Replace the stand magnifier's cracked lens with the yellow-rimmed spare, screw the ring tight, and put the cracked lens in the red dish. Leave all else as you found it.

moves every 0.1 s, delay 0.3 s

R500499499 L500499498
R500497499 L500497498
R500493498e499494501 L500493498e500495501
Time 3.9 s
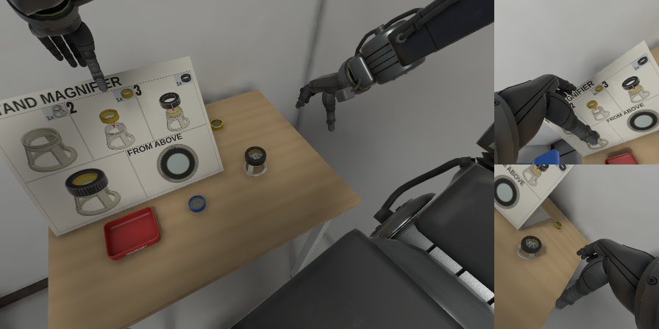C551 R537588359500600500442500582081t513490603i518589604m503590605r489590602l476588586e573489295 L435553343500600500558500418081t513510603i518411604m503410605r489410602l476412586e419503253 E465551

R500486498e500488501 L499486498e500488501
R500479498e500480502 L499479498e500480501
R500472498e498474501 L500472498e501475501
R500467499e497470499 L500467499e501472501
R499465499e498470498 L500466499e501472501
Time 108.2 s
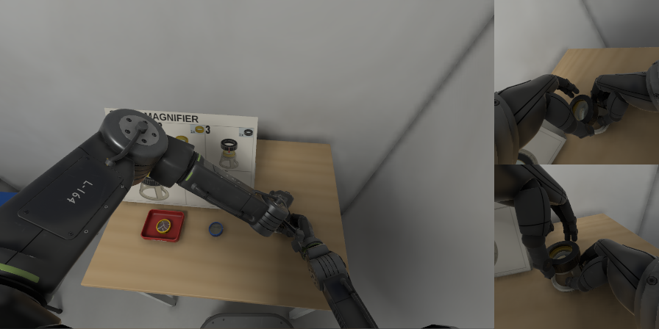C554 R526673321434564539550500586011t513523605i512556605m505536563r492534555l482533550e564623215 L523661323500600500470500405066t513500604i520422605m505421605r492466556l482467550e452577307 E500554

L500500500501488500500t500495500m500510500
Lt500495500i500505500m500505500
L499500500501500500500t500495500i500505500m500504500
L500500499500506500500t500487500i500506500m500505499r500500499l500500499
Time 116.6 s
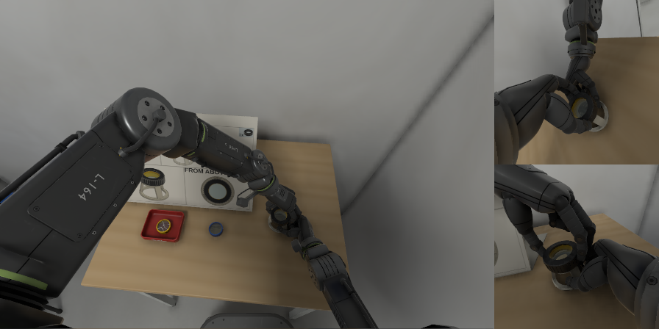C554 R526673321434564539550500586010t513524605i512556605m505536563r492534555l482533550e564623215 L523662323501600500409501542051t513492604i520429605m506429605r492464547l482465543e459562311 E500554

R500500499 L497500499500530501500m500506499e520524486
Rt496499500l501499500 L497500499500518501500t500496500i500502500m500502500
Lt500501500i499500500m501500500
L498500499500504500500t500502500i500499500m500499500
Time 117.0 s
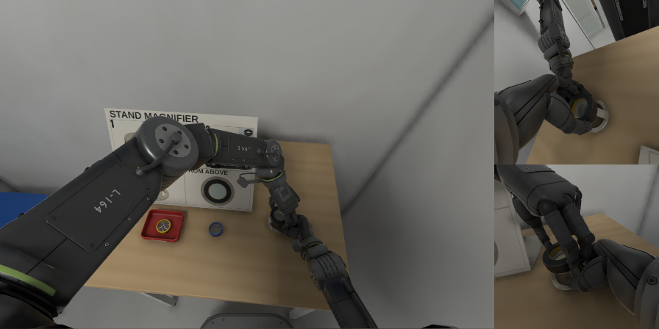C554 R526673321434564539550500586010t513524604i512556605m505536563r492534555l482533550e564623215 L522662323501600500441501580052t512493604i520428606m505428605r492464547l482465543e465573307 E500554

Rt495500500 Lt500502500i500498500m500499500
L499499499t500503500i500498500m500498500
Lt500507500i500494500m500495500r500501501l500501501
Lm500494500l500500502
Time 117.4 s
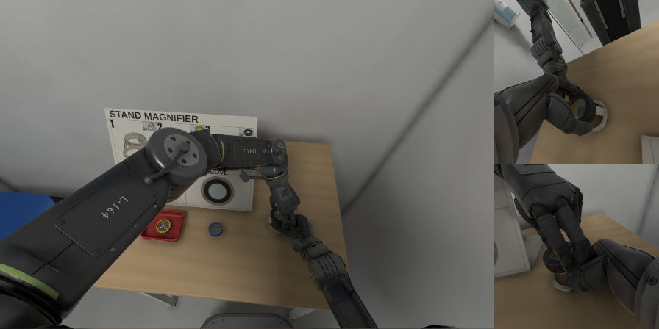C554 R526673321434564539550500586010t513523605i512556605m505536563r492534555l483532550e564623215 L522662323501600500450501587056t512495604i520427606m505426605r492464547l482465543e468576304 E500554

Lt500503500i500498500m500497500r500502505l500501503
Rl499500500 L500499499500496500500r500501503l501503503e494502501
L500499499500490500500r500501506l501502504e485502503
Rt496499499 L499500499500479500500e470502506
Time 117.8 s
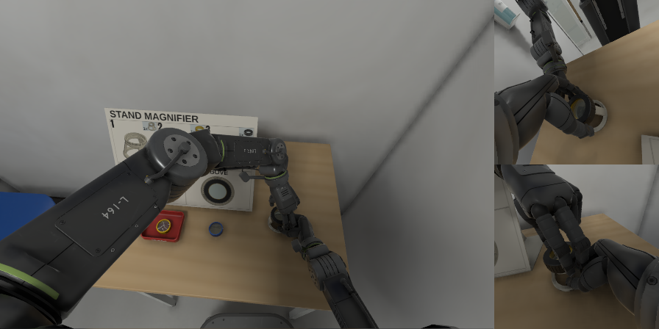C554 R526673321433564539550500586010t512524605i512556605m505536563r492534555l483532550e564623215 L522662323501600500451501587067t512501604i520421606m505421606r492465548l481465544e468576305 E500554

L499500499501465500500l500500502e455502509
Rt497499500 L499499500501454500500l500500501
L500498500501447499500r500500501l500500501
Rt497498500 L501497499500446499500
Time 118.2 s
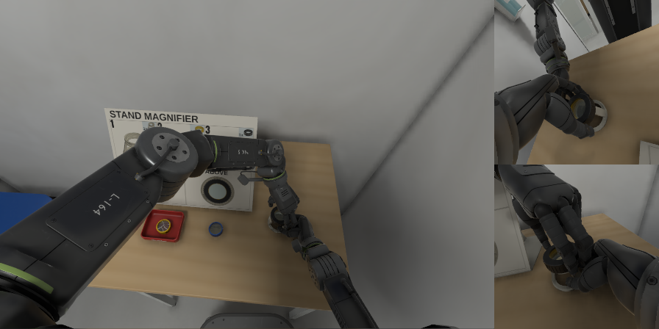C554 R526673321433564539550500586010t512523604i512556605m505536563r492534555l482532550e564623215 L522663323500600500435500576066t512500604i520422606m505421605r492466555l482467549e461577306 E500554

Rt499499500 L501498498500448498500
L501498498499453498500
Rt500499500 L500498498500461499500
Rt500498501l501500500 L499498498500468499500
